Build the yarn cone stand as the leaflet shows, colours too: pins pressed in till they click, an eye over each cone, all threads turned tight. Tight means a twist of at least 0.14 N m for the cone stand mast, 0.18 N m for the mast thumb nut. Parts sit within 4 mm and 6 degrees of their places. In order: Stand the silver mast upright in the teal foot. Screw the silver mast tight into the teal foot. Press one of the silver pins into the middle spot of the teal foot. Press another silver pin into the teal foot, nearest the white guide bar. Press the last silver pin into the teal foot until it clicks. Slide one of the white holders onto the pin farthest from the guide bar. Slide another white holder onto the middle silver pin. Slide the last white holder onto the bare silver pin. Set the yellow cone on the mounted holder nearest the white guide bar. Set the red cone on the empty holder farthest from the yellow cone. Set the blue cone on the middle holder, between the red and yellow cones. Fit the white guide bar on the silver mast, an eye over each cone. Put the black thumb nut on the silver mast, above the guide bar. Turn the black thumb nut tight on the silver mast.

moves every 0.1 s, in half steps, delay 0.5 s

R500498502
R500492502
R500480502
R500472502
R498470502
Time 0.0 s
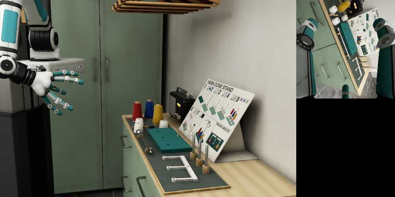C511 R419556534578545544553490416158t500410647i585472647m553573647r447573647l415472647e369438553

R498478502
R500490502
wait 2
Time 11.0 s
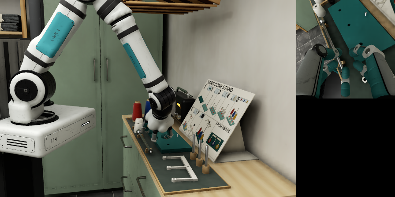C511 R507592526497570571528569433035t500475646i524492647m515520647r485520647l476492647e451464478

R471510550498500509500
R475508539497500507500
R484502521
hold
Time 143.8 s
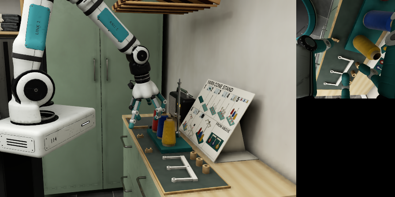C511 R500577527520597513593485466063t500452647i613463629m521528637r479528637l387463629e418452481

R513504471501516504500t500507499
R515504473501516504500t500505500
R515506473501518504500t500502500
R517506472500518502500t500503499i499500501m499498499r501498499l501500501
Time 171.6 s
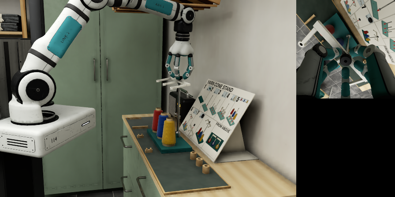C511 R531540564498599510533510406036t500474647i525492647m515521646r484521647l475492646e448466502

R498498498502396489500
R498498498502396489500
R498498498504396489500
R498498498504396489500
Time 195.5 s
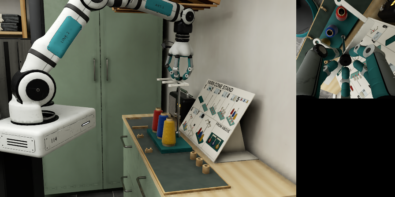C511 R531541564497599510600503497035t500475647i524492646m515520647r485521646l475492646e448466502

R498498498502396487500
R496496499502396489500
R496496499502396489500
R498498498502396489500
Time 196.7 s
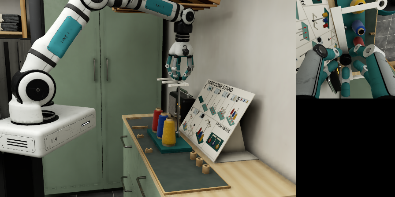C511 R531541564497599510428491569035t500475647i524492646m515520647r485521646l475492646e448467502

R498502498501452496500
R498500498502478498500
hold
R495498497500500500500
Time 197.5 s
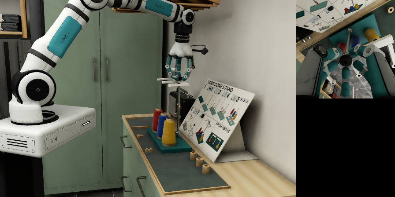C511 R531541564498599510406501466035t500475647i524492646m515520647r485521646l475492646e448466502

R498498500500506500500t500505500i496502500m497496500r502497500l504501500
R498498498500506500500t500506500i496502500m497496500r502497500l504501500
R498496498500508500500t500506500i496502500m497495500r502497500l505501500
R498496498500518502500t500505500i496501500m497495500r502497500l505501500
R496498499499532504500t500500499i495501500m497495499r502497500l505501500
R496498499499560506500i495501500m499500499r503496500l505502500
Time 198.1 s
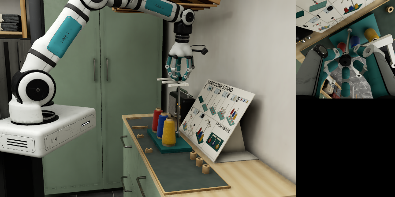C511 R531541564498599510405501467032t500477647i523492646m514519647r486520646l476493646e448466502

R496498499498586509500i500501500m499500499r503496500l500500499
R498498498498598509500t500506498i496502497m495495497r502497498l505501497
R498500498498600511500t500511495i488505492m490487492r506491493l513503492
R496500499498602511500t500516493i480508488m486481487r510485488l521506488
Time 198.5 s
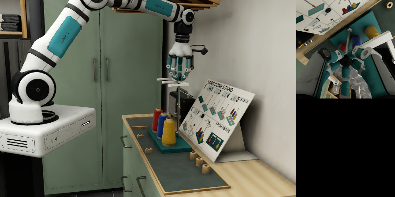C511 R531541564498599510402500478023t500481648i519494647m512515648r488517646l481494647e448466502

R498498498498602511500t500516492i480508487m486481486r511483487l522506487
R498498498498600511500t500515492i481508488r511483488
R496498499498600511500m485481486l521504488
R496496499498600511500l521503488
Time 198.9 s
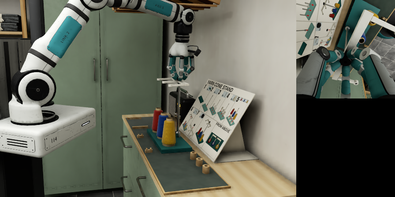C511 R531541564498599510409494541022t500481646i518493647m512515647r489516647l482495647e448466502

R498496498498600511500
R498498498498600511500
R496498499498600511500
R496498499500600510500
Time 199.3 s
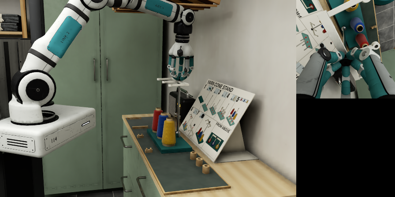C511 R531541564498599510464490593020t500483646i516494646m512514647r490515646l483496646e448466502

R498498498500600510500
R498496498498602511500
R498498498498602511500i480509487m484482485l520502489
R496498499500600510500
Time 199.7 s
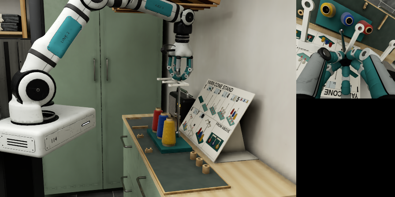C511 R531541564498600510539492592020t500483646i516494646m512514647r490515646l483496646e448466502

R496496499500600510500m483482485r509484490
R498498498500600510500
R498498498500600510500
R496496499500596510500t500510495i486509491m487487491r505489495l514499494
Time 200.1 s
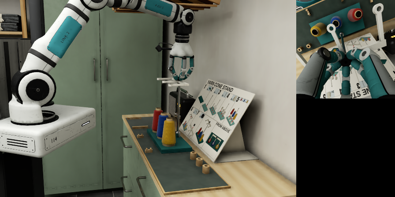C511 R531541564498600509592498539019t500483646i517494646m512514647r491515645l483496645e448466502

R496498499499574508500
R498498498499546504500t500508496i489507493m490490493r503492496l511500495
R498498498500524502500t500503499i496503498m496497498r501497499l504500499
R496498501502512502500t500500499i500501500m499501500r499500500l500500499
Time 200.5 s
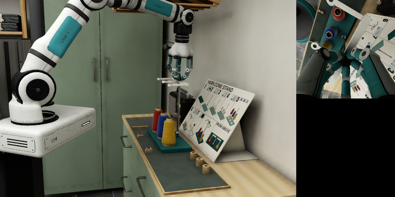C511 R531541564498599510593505465019t500482647i517493647m512513647r491514645l483495645e448466502

R496498501502508502500i501501500m499501500
R498498498500506500500t500500499m499501499r498500499l500499499
R498500498500506500500t500499499i501501499m500501499r498500499l500498499
R496500499500506500500t500502499i497504498m495498498r498498500l502498500
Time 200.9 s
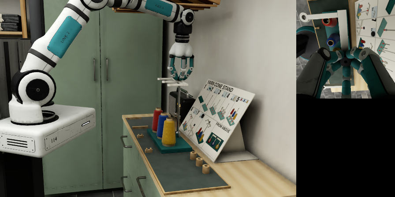C511 R531541564498600509566508426020t500482647i517491647m513513647r492515645l483496646e448466502

R498500498500506500500t500507497i491506495m492493495r501493498l507500497
R498498498500506500500t500510496i487507493m489489493r505490496l511502495
R498498498500506502500t500510495i486506492m489488492r507488494l513504493
R496498499500508502500t500511494i485507491m489486491r508487492l515504492
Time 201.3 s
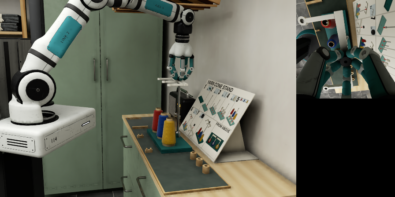C511 R531541564498599510562509422023t500480647i518491647m514514647r491517645l481496646e448466502

R495498497500520502500t500512494i483507490m488485490r508485491l516505491
R495498497500530502500t500513493i481508489m486484488r509484490l518505490
R498498498498536502500t500514492i480509488m484484487r508483489l518504489
R498498498499536504500i481510488r507482489
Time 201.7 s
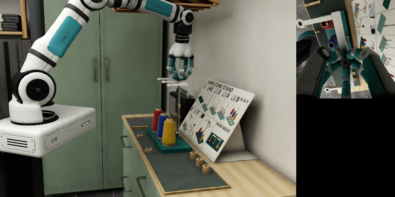C511 R531542565498599510558509419020t500482646i516493646m512513646r491516645l482495645e448466502

R496498499499536504500i482511488m483486488l519501490
R496498499501536504500
R496498499500534502500i484514488m481489488r505481489l520498489
R498496498498534502500
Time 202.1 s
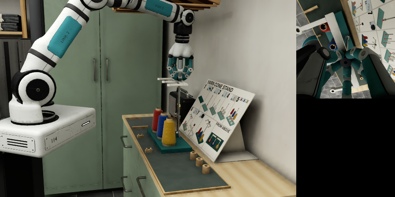C511 R531542564498599510544510411020t500482646i516491646m513511646r493517645l483497645e448466502

R498496498499536504500i484516488m479490488r503480490l520495490
R498496498501536504500
R496496499501536504500i485517488m478491488l521494489
R496498499499536504500i485517489m477492488r502479489l521493489
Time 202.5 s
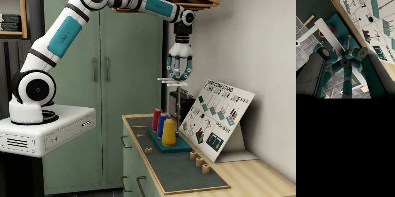C511 R531542564498599510518511402019t500482646i514489646m515509646r494517644l482499645e448466502

R498498498499538504500
R496496499499538504500t500514492i486518489m476492488l522491489
R496496499499536504500
R496498499500534502500i487520489m476493488r501478489l523490488
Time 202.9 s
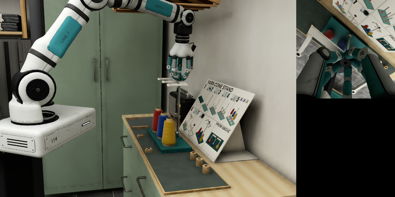C511 R531542564498599510492510401019t500482646i514489646m515509646r494517644l482499645e448466502

R496498499500522502500
Ri487521489m475494488r501477489l523489488
hold
hold
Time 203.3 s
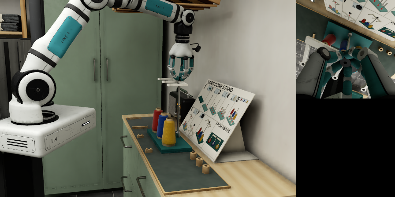C511 R531542564498599510466508406019t500482646i514490646m514509646r494517645l482499645e448467502

R496496499t500507497i492509495m488496495r503490495l513497495
R496494499t500501500i499499500m500499500r501500500l500501500
Rt500499500i500499500m501500500r500501500
R496494499l500499499
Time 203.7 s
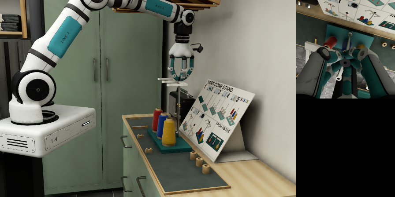C511 R531542564498599510455508411019t500482646i514491646m514510646r493516645l482498646e448466502

R498494498t500499499i500500499m499501499r499500499l500498499
R498494498i501500499m499502499r499500499l499498499
Rt500495499i505500499m501505499r496503499l495497500
Rt500492500i511500499m503511499r492506500l492495500
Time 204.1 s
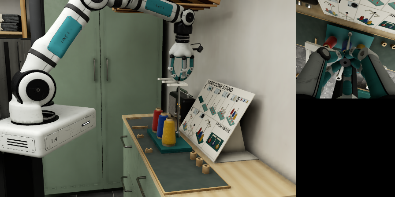C511 R531541564498599510455508411021t500481647i515490647m516509646r493518645l481499646e448466502

Ri510501500m501512500r492505501l494495501
Rt500496501i507501501m500508501r495503502
Ri503502501r498500502
Rl500499501
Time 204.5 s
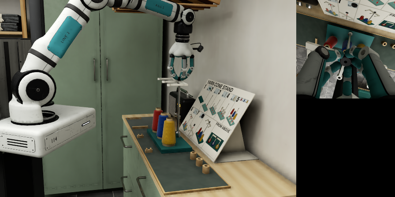C511 R531541564497599510454508412024t500480646i516489646m517511646r492519645l480497645e448466502

R495488497506502497500t500495500i504499500m502504500r497503500l496498500
R495472497515502491500t500492500i507498500m504507500r495506500l492497500
R488464480520504488500t500491500i509497500m505508500r494508500l491497500
R477470451520506488500
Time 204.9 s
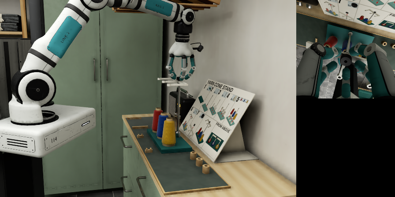C511 R531541564497599510454508412040t500472646i526490646m517522646r484523646l473492646e448466502

R466478427516508487500
R459486412510510486500r499501500
R456492406504510487500
R456494404498512488500
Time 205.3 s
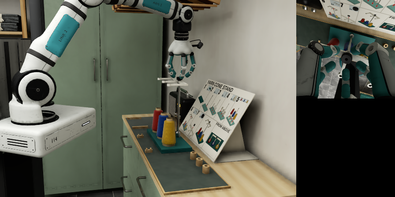C511 R531537564502598517453516413050t500466646i531490646m520527646r481526647l469490646e445464500

R455492409492512487500
R455490413487510486500
R460492426483508487500
R469494443484506491500
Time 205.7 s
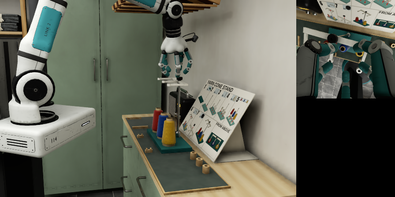C511 R524534548513595527450530419060t500462647i536488646m522531646r478531647l464489647e429455487

R482496467489504494500
R493498485494502499500
hold
hold
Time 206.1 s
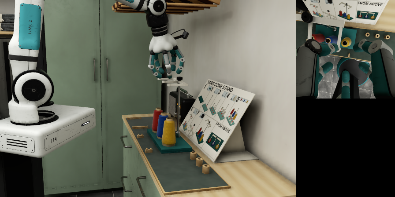C511 R516532528525595520447530421060t500462647i536488646m523531646r478531647l464489647e411451477

hold
hold
hold
R500500498
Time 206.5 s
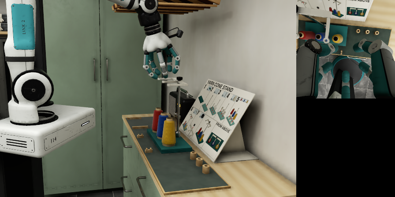C511 R512532522528595513446527420060t500462647i536488646m523531646r478531647l464489647e403451474

hold
hold
hold
hold
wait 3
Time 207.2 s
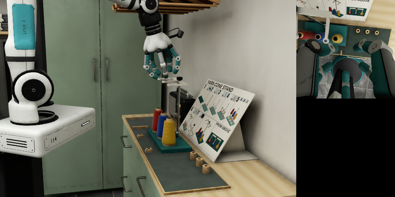C511 R513532522528595513446527420060t500462647i536488646m523531646r478531647l464489647e404451474

hold
hold
hold
hold
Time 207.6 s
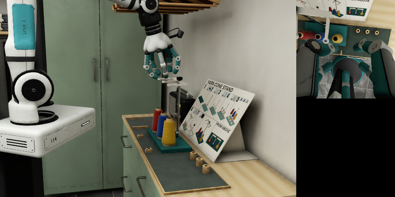C511 R513532522528595513446527420060t500462647i536488646m523531646r478531647l464489647e404451474

hold
hold
hold
hold
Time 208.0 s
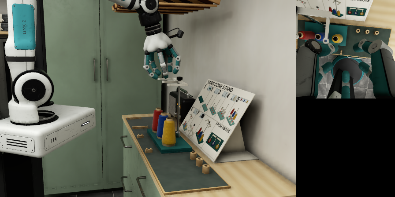C511 R513532522528595513446527420060t500462647i536488646m523531646r478531647l464489647e404451474

done
